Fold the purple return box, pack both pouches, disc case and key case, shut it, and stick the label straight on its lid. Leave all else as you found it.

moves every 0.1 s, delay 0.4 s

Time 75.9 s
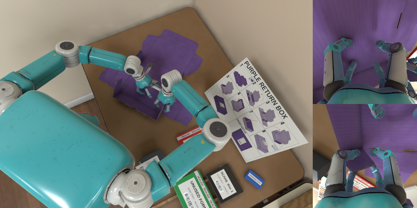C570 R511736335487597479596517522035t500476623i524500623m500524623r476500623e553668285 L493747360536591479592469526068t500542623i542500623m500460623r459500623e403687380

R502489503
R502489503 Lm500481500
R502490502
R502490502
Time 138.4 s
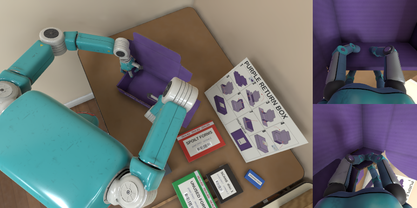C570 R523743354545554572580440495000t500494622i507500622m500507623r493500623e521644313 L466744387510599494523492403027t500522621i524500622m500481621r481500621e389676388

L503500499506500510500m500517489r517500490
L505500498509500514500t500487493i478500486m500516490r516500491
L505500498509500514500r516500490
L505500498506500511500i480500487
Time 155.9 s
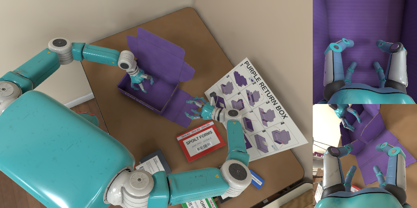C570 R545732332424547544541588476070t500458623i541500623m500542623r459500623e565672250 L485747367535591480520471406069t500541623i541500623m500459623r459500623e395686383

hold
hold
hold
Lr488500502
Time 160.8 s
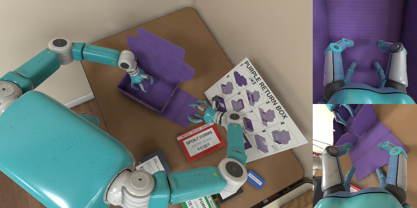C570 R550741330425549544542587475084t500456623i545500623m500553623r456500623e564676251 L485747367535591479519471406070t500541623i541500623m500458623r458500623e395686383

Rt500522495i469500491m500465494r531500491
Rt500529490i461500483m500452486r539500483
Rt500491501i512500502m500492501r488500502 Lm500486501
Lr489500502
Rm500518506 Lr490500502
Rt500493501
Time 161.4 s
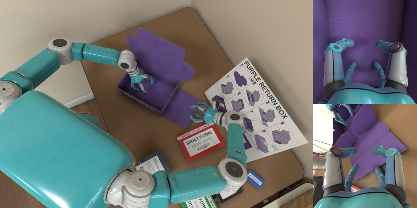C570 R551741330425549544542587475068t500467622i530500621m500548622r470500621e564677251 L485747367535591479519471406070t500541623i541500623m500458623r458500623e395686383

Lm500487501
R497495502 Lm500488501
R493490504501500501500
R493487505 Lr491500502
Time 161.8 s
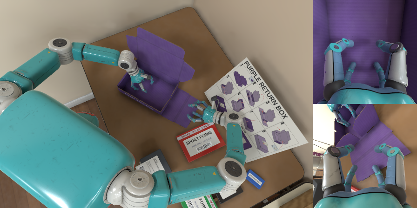C570 R549741330424547544541588476065t500460623i537500623m500538623r463500623e564677252 L485747367535591479519471406071t500541623i541500623m500457623r457500623e395686383

R493487504
R493488504500499501500
R494489504 Lm500489501
R494490505500500500500
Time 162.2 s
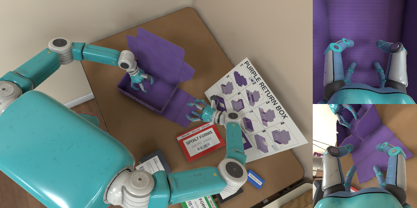C570 R547738331423546545540589477070t500458623i541500623m500541623r459500623e564676251 L485747367535591480519471406071t500541623i541500623m500457623r457500623e395686383

R493490505
R492491505e501492501 Lr492500502
R491492505 Lm500490501
R493494504 Lr492500501
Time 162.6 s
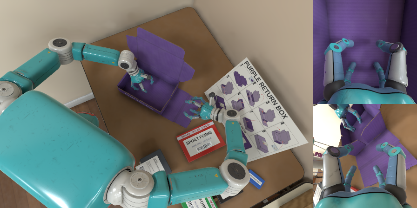C570 R544733333423546544539589477070t500458623i541500623m500541623r459500623e565674250 L485747367535591479519471406071t500541623i541500623m500457623r457500623e395686383

hold
hold
Rt500499500i501500500m500501500r499500500 Lm500491501
R502500500 Lr493500502
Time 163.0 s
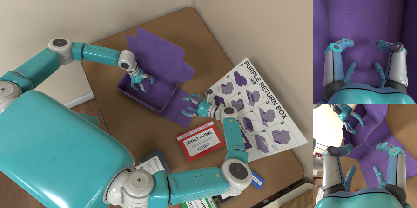C570 R540730335423546545540589477070t500458623i542500623m500541623r459500623e565670250 L485747367535591479519471406071t500541623i541500623m500457623r457500623e395686383

R504500499499500499500t500496500i504500500m500504500r496500500
R506500497
R508501496499500498500t500497500i504500500m500504500r496500500 Lr494500502
R510501496499500498500t500496500i504500500m500504500r496500500 Lm500492501
R510501496499500498500i504500500m500504500r496500500
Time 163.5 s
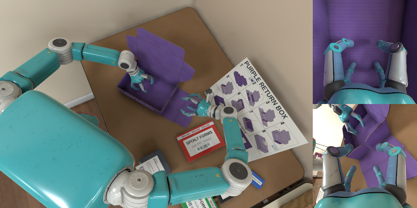C570 R540730335423546545540589477071t500458623i542500623m500542623r458500623e565670250 L485747367536591480519472406071t500541623i541500623m500457623r457500623e395686383

R509501496499500498500t500495500i505500500m500505500r495500500
R508501496498500498500
R508501496498500498500t500495500i505500500m500505500r495500500
R508502497499500498500t500497500 Lm500493501r495500502
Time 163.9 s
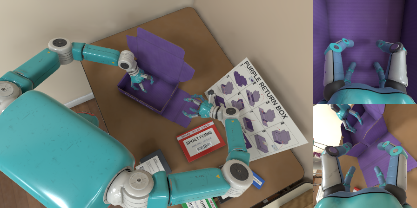C570 R543730334424548544542588476078t500454623i546500623m500545623r454500623e566669250 L485747367535591480519472406071t500541623i541500623m500457623r457500623e395686383

R508503497499500498500t500495500i506500500m500506500r494500500
R507505497499500498500
R506512497499500497500
R506520498498500497500i501500500 Lm500494501
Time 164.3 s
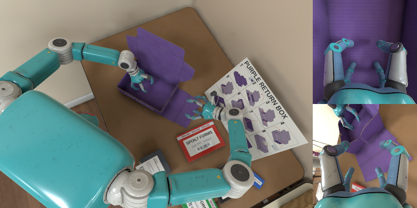C570 R547731331426552543545586474089t500448623i551500623m500551623r449500623e566668249 L485747367535591480519471406071t500541623i541500623m500457623r457500623e395686383

R504522499498500498500 Lr496500502
R499519501499500499500
R496511503
R494504504
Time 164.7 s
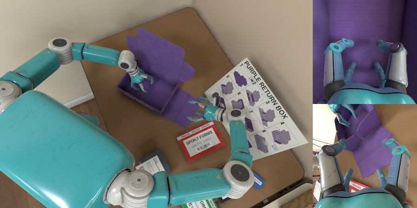C570 R550734330428555542548584473099t500444623i556500623m500556623r444500623e566669249 L485747367535591480519471406071t500541623i541500623m500457623r457500623e395686383

R493502504500500501500 Lm500495501
R493501504m500505499
R493501504501500502500m500506499
R493501504m500506500 Lr497500502
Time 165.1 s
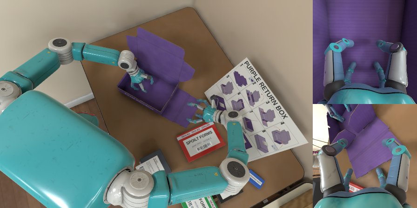C570 R550741330429557541550582471097t500443623i557500623m500553624r443500623e565673251 L485747367535591480519472406071t500541623i541500623m500457623r457500623e395686383

hold
R495503503m500504501 Lm500496501
Lm500496500r497500501
Rm500504501
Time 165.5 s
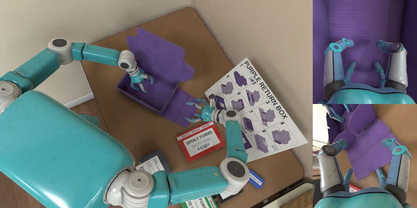C570 R549741331429557541550582471098t500443623i557500623m500555622r443500623e565673252 L485747367535591480519472406071t500541623i541500623m500457623r457500623e395686383

Rt500501500i499500500m500499501r501500500
R496502502502500505500t500505501i492500501m500491502r507500501 Lm500497501r498500502
R498501501504500507500t500507501i489500501m500488501r510500501
R498501501505499508500t500506500e497510503
R497500501504499507500
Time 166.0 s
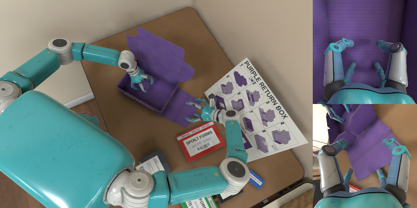C570 R548741331430558541550582471099t500443623i557500623m500556622r443500623e565673251 L485747367535591480519471406071t500541623i541500623m500457623r457500623e395686383

R496499502503499506500 Lm500498502
R496499502502499505500 Lr499500503
hold
R496499502t500506500i493500499m500485500r508500499
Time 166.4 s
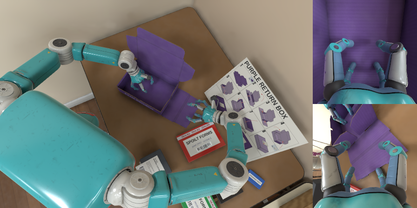C570 R550741330426552543545585474089t500450624i547500624m500553623r452500624e565675251 L485747367535591480519471406071t500541623i541500623m500457622r457500622e395686383

Rt500508500i491500499m500483500r509500499 Lm500498501
Rt500509499i490500498m500480499r510500498 Lm500499501r499500502
Rt500497500i506500500m500496501r495500500 Lr500500502
Rt500495500m500496500r492500500
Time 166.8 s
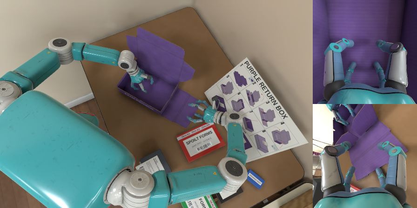C570 R550741330425549544543587475088t500451623i546500624m500552623r453500624e564676252 L485747367535591480519471406071t500541623i541500623m500457623r457500623e395686383

Rm500496500
Rm500493501
Rm500491501
R496499503501500502500t500502500i498500500m500492501r502500500 Lm500500501r500500501
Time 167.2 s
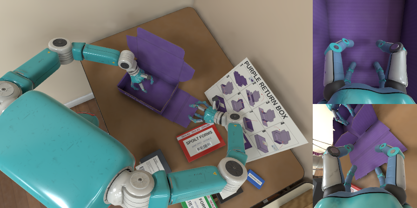C570 R550741330425549544542587475081t500457623i541500623m500551623r459500623e564676252 L485747367535591479519471406071t500541623i541500623m500457623r457500623e395686383

Rm500493501
R496499502 Lr501500501
Rm500494501
Rt500503500i497500500r503500500
hold
R497499502t500504500i494500500m500493501r506500500 Lm500501501
Rt500513497i481500496m500477498r519500496 Lr502500502
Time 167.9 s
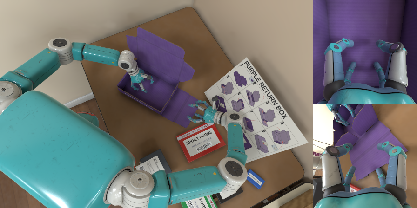C570 R550741330425549544542587475084t500455623i545500623m500553623r455500623e564676252 L485747367535591480520472406071t500541623i541500623m500457623r457500623e395686383

Rt500522494i469500490m500464493r531500490
Rt500496501i505500501m500490501r495500501
Ri516500503m500495501
Ri519500504m500501502
Lm500502500
Rm500492501 Lr503500501
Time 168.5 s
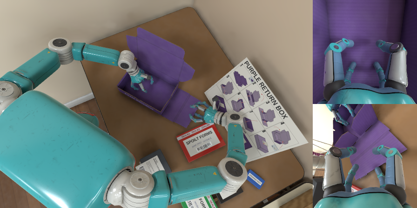C570 R551741330425549544542587475061t500470620i526500620m500544622r474500620e564676252 L485747367535591480520472406071t500541623i541500623m500457623r457500623e395686383

Rm500490501
Rm500488501
R497497502503501505500m500486500
R499496501506502509500m500485500 Lm500500501r502500502
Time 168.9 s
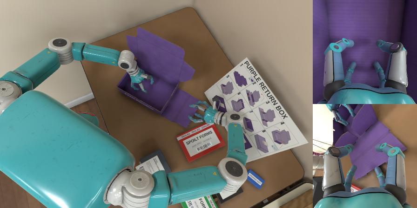C570 R551741330425549544542587475076t500459623i540500623m500548623r460500623e564676252 L485747367535591480520472406070t500541623i541500623m500458623r457500623e395686383

R499495501507503512500m500484499
R499494501507504512500m500484499
R499493502508504512500m500484499
R499493502508504512500m500487499 Lm500500502
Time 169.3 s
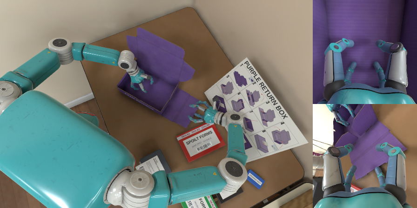C570 R551741330425547546541588476077t500458623i541500623m500549624r459500623e564677251 L485748367535591479520471406069t500541623i541500623m500459623r458500623e395686383

R499494502508505511500
R500495501507505510500m500498501 Lm500499502
R500496501505503507500m500502502
Rm500505502
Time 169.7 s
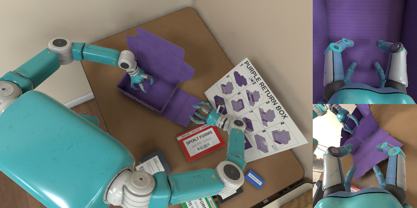C570 R553739329422532554526595482066t500458624i541500623m500538622r459500623e563682249 L485748367535591479520471406069t500541623i541500623m500459623r458500623e395686383

R499499502m500507502 Lm500499501r501500502
Rm500508500
Rm500507500 Lt500498500i498500500m500501501r503500502
R501499500501499499500i501500500m500505500r499500500 L500506498t500490500i490500500m500510500r511500500
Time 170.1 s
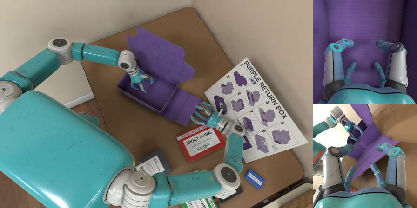C570 R553737328422517561514598489059t500458624i541500623m500531622r459500623e561686247 L485747367535591480520471406069t500541623i541500623m500459623r458500623e395686383

R501499500501498497500t500499500m500503500 L500497497t500488500i488500500m500512500r512500500
R501499500502496492500t500498500i502500500m500503500r497500500 L503480495t500489500i488500500m500512500r512500500
R500498499504494488500t500499500r498500500 L505460492500500499500t500494499i491500498m500509498r509500498
R500498499505492486500t500497500i503500500m500503500r497500500 L513459485502500501500t500482493i474500489m500526489r525500489
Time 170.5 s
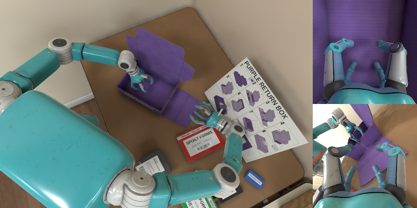C570 R553737329422516561513599490067t500458624i541500623m500539623r459500623e561687247 L485747367535591480520471406069t500541623i541500623m500459623r458500623e395686383

R501499499505492486500t500499500i502500500m500502500r499500500 L525471477503500503500t500499500i498500500m500502500r501500500
R502499499505492486500t500497500i503500500m500503500r497500500 L534483470504500505500r496500503
R501499498505492486500t500499500i502500500m500502500r498500500 L537492467505500506500
R500497499505492485500t500497500i503500500m500503500r496500500 L538495466506500506500
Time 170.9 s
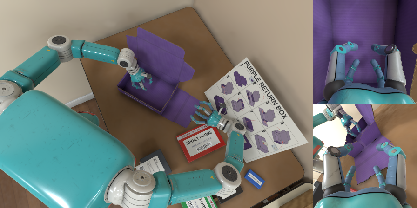C570 R553737329421522557524597495072t500457623i543500623m500542623r457500623e562685248 L486739365536591479520471406043t500528623i528500623m500472623r471500623e395682385

R500498499505492485500i502500500r498500500 L538495467506500506500
R500499498505492486500t500496500i503500500m500504500r497500500 L531496473505500504500r499500500
R501498498505493486500t500498500m500502500 L521497481503500502500i501500500m500499500
R500498499505493485500t500497500i504500500m500503500r497500500 L510498490502500501500
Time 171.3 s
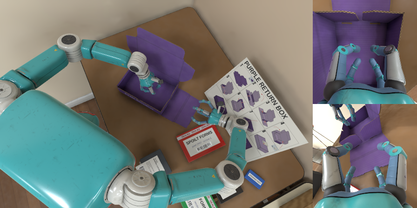C570 R554737328420536549544590506077t500455623i545500623m500545623r455500623e563681249 L499731353529594484521477405037t500526623i524500623m500476623r475500623e413675378

R500498499505492485500i502500500e504486500 L503499496
R500499499505492486500t500497500i503500500m500504500r496500500
R500499499504492486500m500502500r498500500
R498505499503493487500t500498500i503500500m500502500r497500500
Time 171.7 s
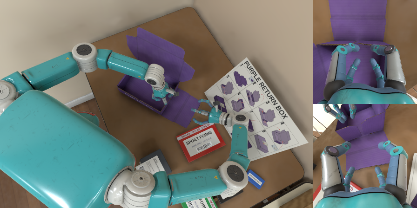C570 R555737328424549543561577519083t500451624i548500623m500548624r452500623e564677249 L513730342522597491522486404040t500527623i526500623m500474623r474500623e430671364

R496512501501495488500i502500500
R496514502500498492500
R497510502499499496500
R497506500
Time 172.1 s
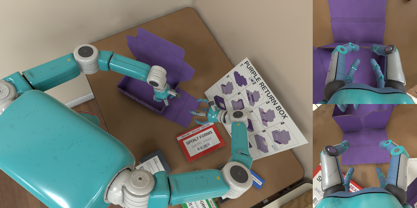C570 R555737327432562538573560532089t500449624i551500623m500551624r449500624e566671248 L513730341522597492522487403040t500527623i527500623m500473623r473500623e431671363

hold
hold
hold
hold
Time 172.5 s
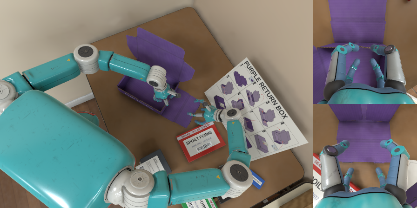C570 R554743328438570535578550536091t500448624i552500623m500552624r447500624e566671249 L513730341522597492522486403040t500527623i527500623m500473623r473500623e431671363

hold
R499498498 L499498498
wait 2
L501501498t500498500i499500500m500501500r502500500
L503505497t500497499i496500499m500504499r505500498
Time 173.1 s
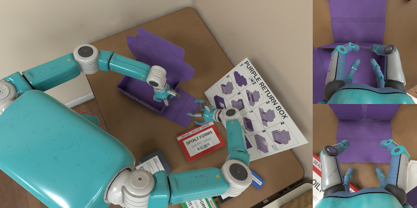C570 R553744328438571535578550536091t500448624i553500623m500552624r447500624e565671249 L513730341522597491522486403040t500527623i527500623m500473623r473500623e431671363

L505511495500501499500t500492497i488500496m500512496r512500495
L505515494t500499500i499500500m500501500r501500500
L504517496t500495499i493500498m500507498r507500498
L502517497t500501502i502500502m500498502r498500503
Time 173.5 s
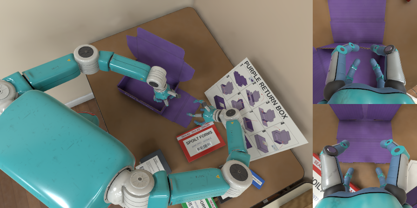C570 R553744328438571535578550536091t500448624i553500623m500552624r447500624e566671249 L514731341522597491522486404039t500526623i526500623m500474623r474500623e432671362

L500512499t500498499i496500499m500504499r503500499
L500507499t500492497i488500495m500512495r511500495
L500503499t500501501i502500501m500498501r498500501
Lt500503502r494500503
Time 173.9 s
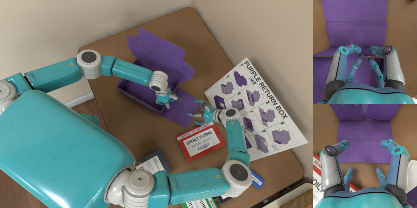C570 R553744328438571535578550536091t500448624i553500623m500552624r447500624e566671249 L516738339523597491522486403027t500521622i519500621m500481621r481500621e433674359

hold
Lt500497501i499500502m500501502r501500502
Lr504500501
Lt500495500i495500500m500505500r506500500
